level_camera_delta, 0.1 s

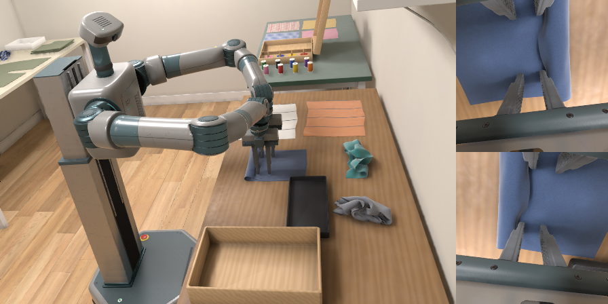R 21 879 1357, 0 100 0, 99 0 -16, 32. L 46 881 1474, 0 100 0, -99 0 16, 32. Base. Camera 895, -7 50 86, 99 13 0

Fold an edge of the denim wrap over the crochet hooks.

R500500500500500500501 L498500500500500500500 B500500500
